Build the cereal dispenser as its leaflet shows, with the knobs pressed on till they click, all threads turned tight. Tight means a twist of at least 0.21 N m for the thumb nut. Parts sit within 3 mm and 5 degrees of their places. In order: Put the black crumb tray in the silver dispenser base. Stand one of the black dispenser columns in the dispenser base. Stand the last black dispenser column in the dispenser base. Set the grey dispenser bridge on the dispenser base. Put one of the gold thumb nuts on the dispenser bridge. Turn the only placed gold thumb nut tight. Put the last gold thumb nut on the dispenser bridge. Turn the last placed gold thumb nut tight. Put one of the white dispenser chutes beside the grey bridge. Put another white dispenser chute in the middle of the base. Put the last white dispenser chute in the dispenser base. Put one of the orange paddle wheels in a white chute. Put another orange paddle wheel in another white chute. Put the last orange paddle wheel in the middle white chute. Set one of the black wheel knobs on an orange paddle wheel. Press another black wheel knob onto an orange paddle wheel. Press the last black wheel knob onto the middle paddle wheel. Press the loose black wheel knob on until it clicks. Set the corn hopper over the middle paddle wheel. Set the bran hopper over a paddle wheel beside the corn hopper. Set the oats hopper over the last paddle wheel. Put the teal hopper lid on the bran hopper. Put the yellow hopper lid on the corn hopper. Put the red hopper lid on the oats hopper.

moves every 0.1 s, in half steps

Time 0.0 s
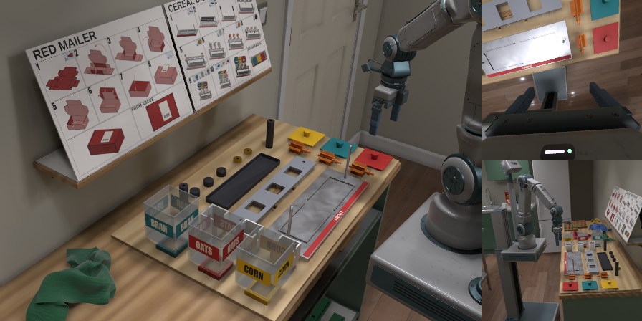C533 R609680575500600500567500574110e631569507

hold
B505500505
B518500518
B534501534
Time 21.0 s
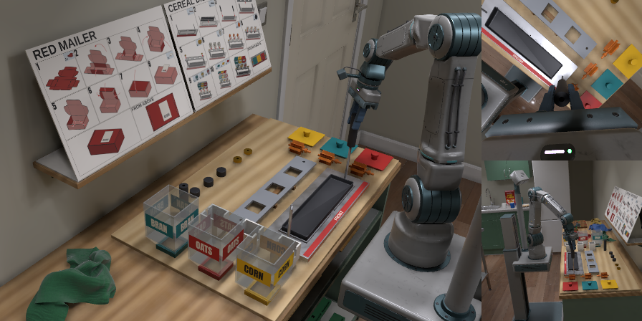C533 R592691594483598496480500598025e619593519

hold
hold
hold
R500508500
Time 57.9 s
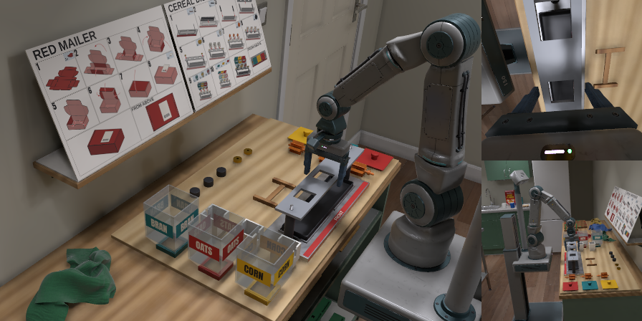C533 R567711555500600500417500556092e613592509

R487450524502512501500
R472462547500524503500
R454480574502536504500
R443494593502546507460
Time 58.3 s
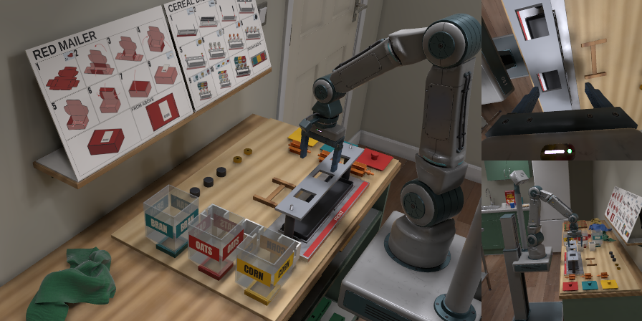C533 R562703563498600501426498567092e612593511

R437500599502550507460
R437500599501550508468
R437500599501550508500
R438500602501550508500
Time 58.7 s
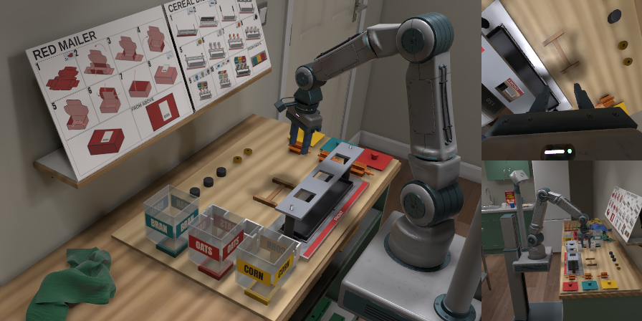C533 R549703583494600503454495588048e603597527

R438502602501550508500
R437506599499550510500
R439514598499550510500
R443522593498550511500
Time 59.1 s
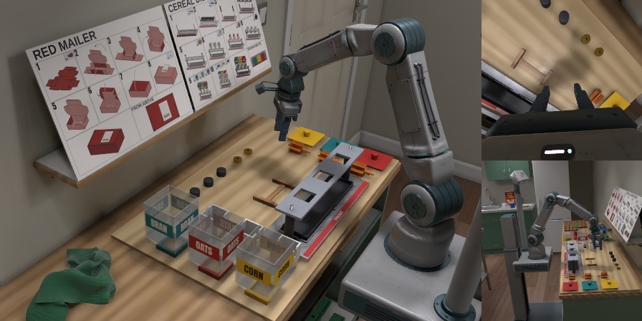C533 R537705603490599505487494599048e593605540

R444536592498550511500
R445546587498550511500
R446558586496550510500
R450564579496548510500
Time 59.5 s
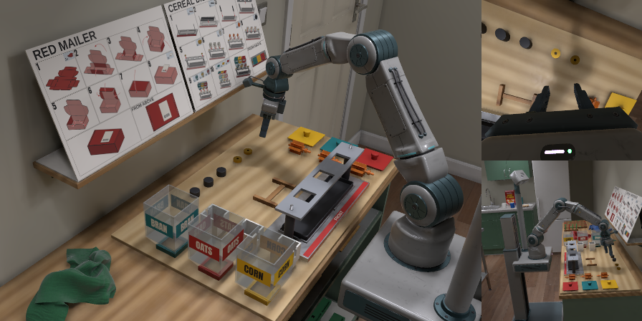C533 R526713621485599507522496597048e583618553

R456566568496542510500
R462564552498532509500
R474560533499518504500
R483550517500508503500
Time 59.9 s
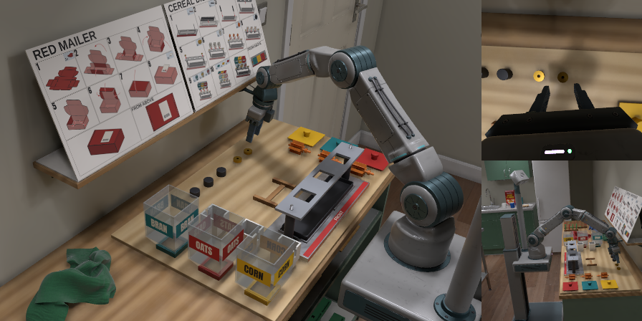C533 R519726632482598508544500590048e575631562

R495528506
hold
hold
hold
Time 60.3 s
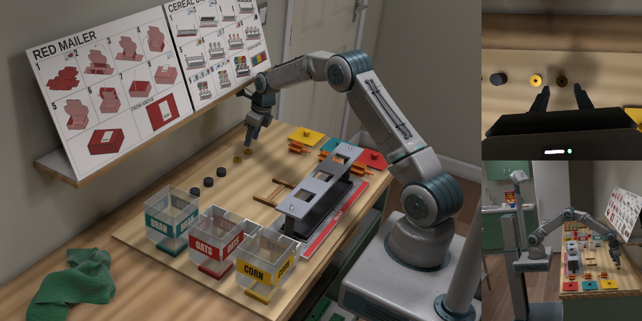C533 R518730633482598509545500589048e575633563

R495518503
R490534505
R489546506
R490540505
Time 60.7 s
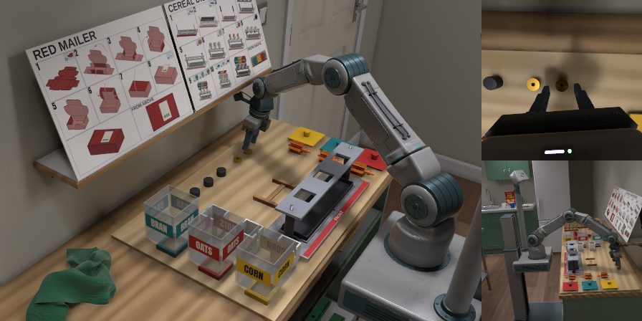C533 R516735634482598509545500589048e573637565

R495534503
R496526502
R499514502
hold
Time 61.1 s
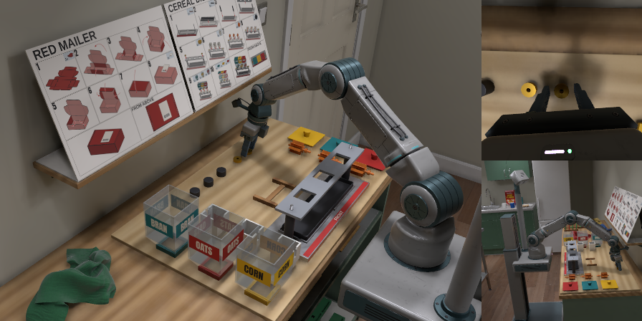C533 R516741635482598509545500589048e572640567

hold
R500500500500498500460
R500500500500498500460
R500500500500500500469
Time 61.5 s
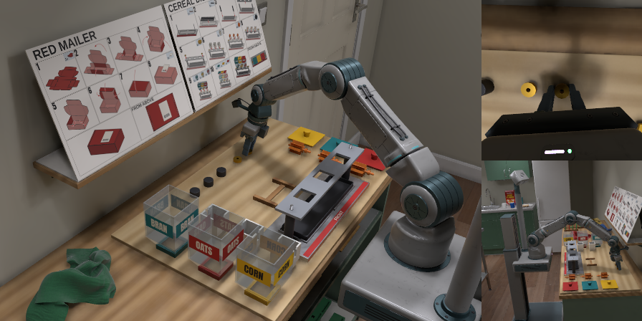C533 R516741635482598509544500590029e572640567

hold
hold
hold
R503476497500498500500
R508450494500494500500
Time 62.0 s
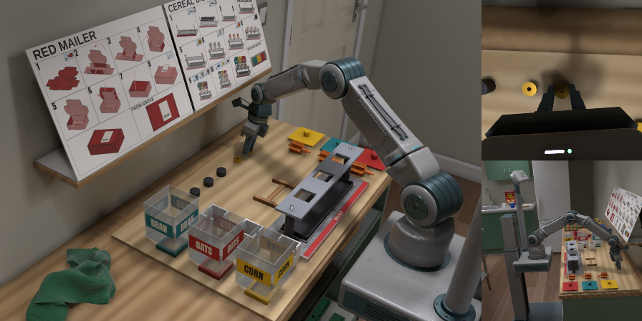C533 R516738634481598509544500590029e572640566

R525424487501484498500
R541412477500472497500
R553402469498464496500
R559400466498460496500
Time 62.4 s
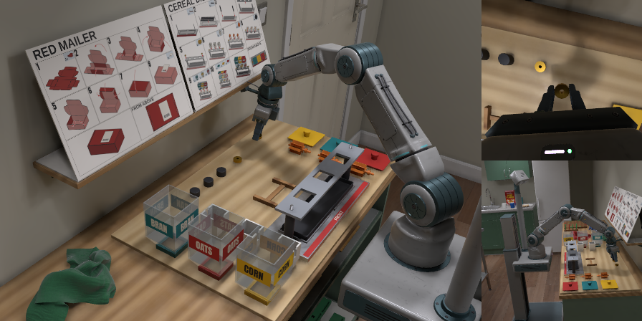C533 R524720629482598505526499597029e580627562

R563402465500458497500
R564408463500458497500
R572420460498460499500
R578436456498460499500
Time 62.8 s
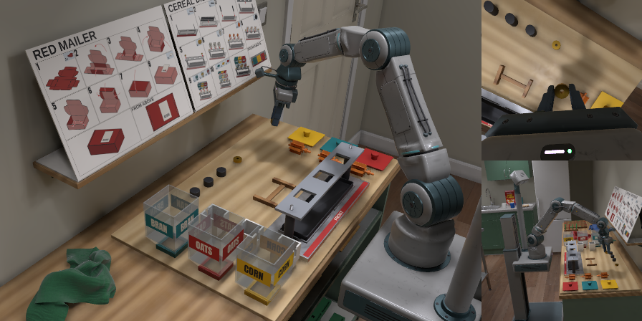C533 R538703622482598500498500600029e592614555

R587456451498458499500
R594474447498458499500
R601488442498460499500
R605496440497460500500
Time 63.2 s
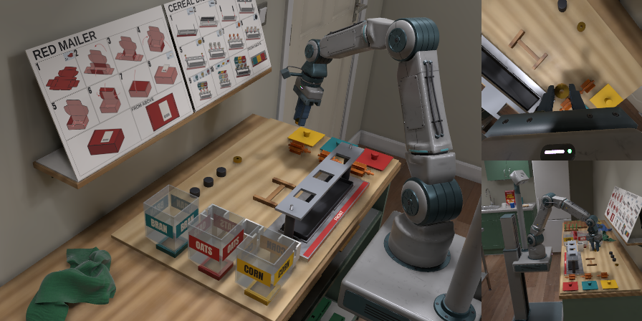C533 R557698611483598495469500595029e605605545

R608500440499460502500
R608500440499458502500
R608500440499458502500
R602502443497460503500
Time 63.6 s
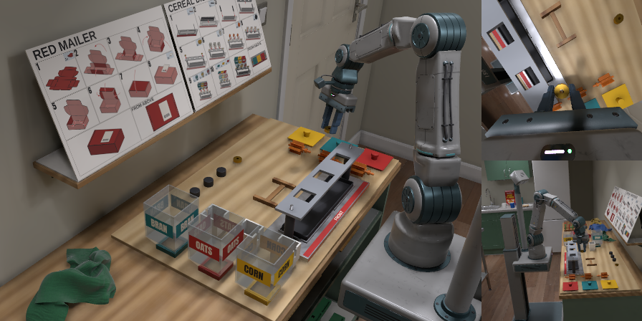C533 R578698598484598489444500583029e615598534

R581512456497470503500
R553520472499480502500
R525518487
R510508495500496500500
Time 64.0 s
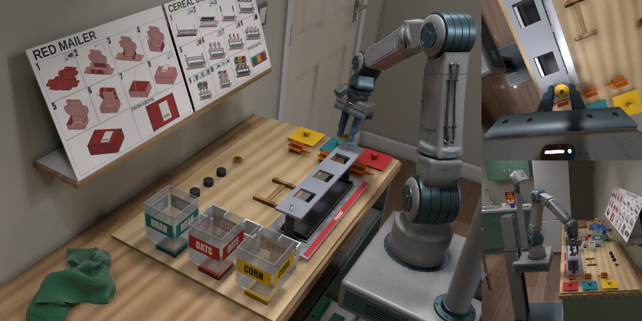C533 R588701593484598486434500575029e618596530

R501500498
hold
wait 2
R519506503
R534514506
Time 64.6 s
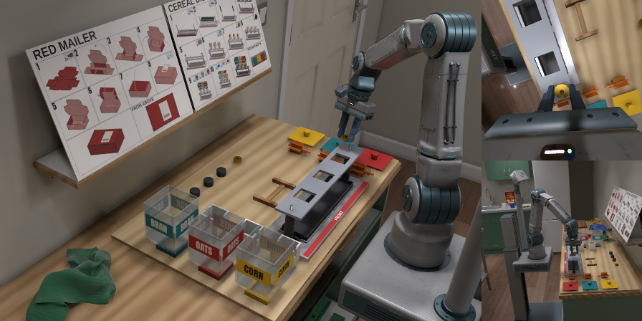C533 R589702593484598486434500575029e619596530

R532520506
R513520503
R503514500
R501506498
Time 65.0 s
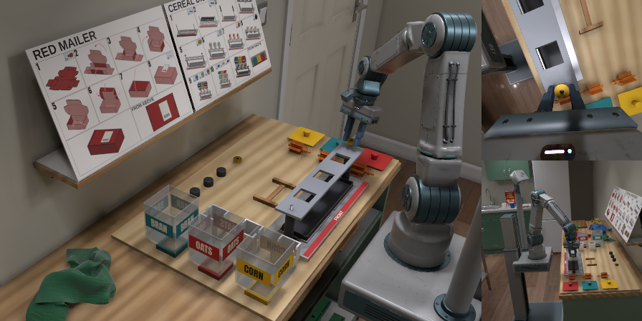C533 R593705594484598486434500575029e620597532

hold
hold
hold
R500508500
R500514500
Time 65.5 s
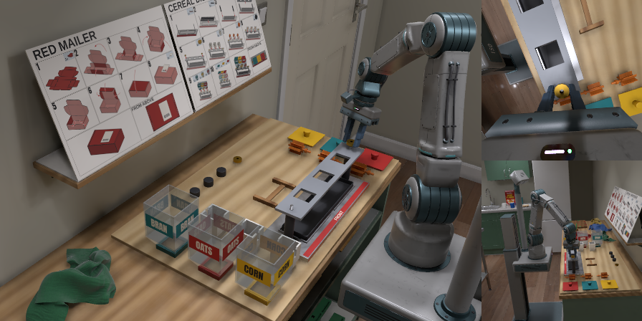C533 R593707594484598486434500575029e620597532

R500512500
hold
hold
R500500500
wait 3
R500500500500500500512
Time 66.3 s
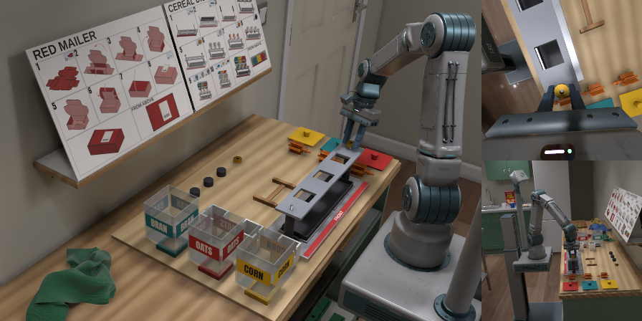C533 R593707594484598486434500575029e619597533

hold
hold
hold
R500500500501500498500
R500502500505500494500
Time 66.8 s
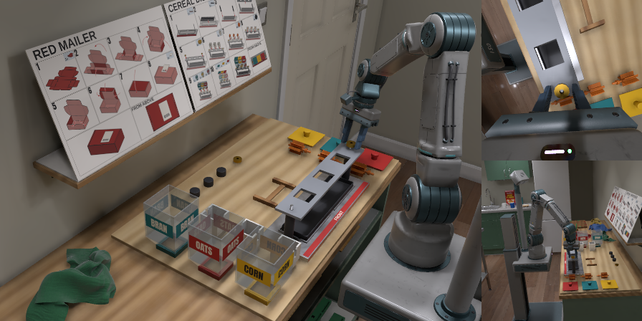C533 R593707594485598487434500575041e619597533

R499502502508500491500
R499502502511500488500
R502502501511500488500
R502500501511500488500
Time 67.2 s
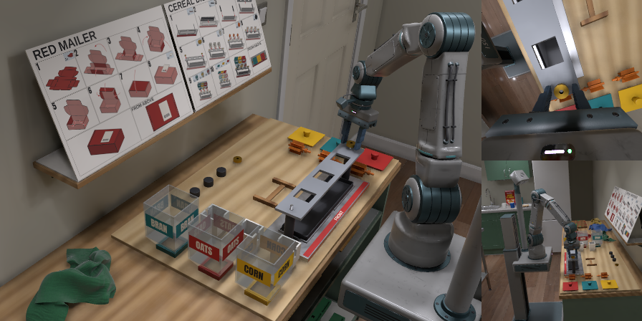C533 R593708594493600494434500575041e618597530

R500500500509500489500
R500500500511500488500
R500500500509500489481
hold
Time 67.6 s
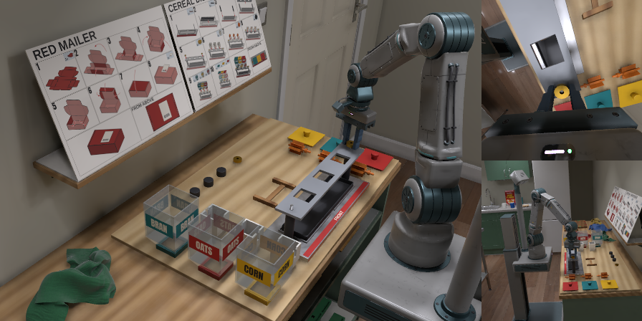C533 R593708594500600500434500575029e616596528

hold
hold
R500500503500518500492
R500500503500560500500
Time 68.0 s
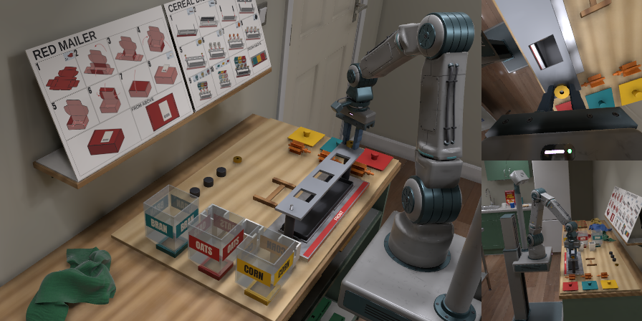C533 R593708594500600500440500580029e616596528

R502500501500598500500
R502500501500616500500
R500500500500620500500
R501500498500620500500
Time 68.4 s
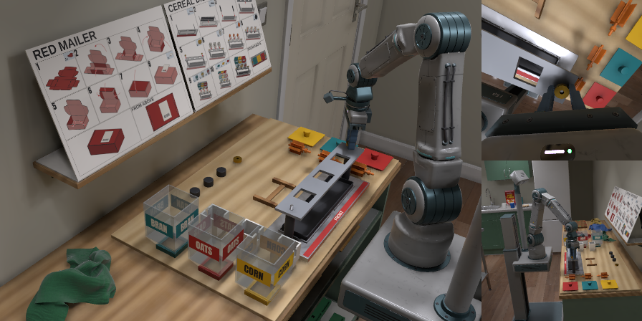C533 R593708594500600500515500599029e614596527

R501500498500620500500
R501500498500618500500
R500500497499618502500
R501500496499620502500
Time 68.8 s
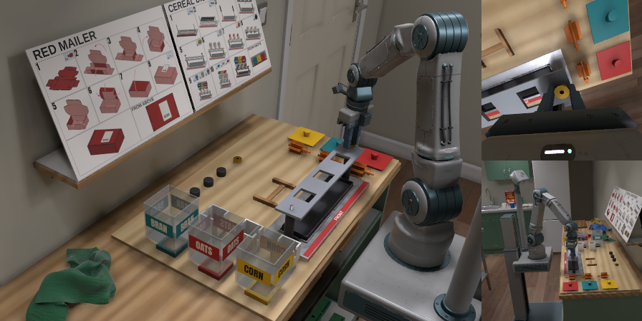C533 R593708595500600500582500557029e613596527

R500500494499620502500
R500500494497620500500
R500500494497620500500
R497500495499620502500
